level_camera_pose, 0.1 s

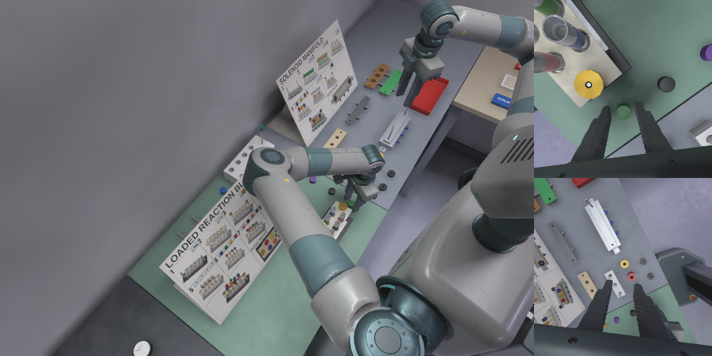R 405 773 771, 0 100 0, 32 0 -95, 36. L 277 1075 571, 0 100 0, -41 0 91, 41. Base. Camera 1095, -1 85 53, 100 1 0
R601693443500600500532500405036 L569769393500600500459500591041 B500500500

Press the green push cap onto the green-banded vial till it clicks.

L569769393500600500459500591000
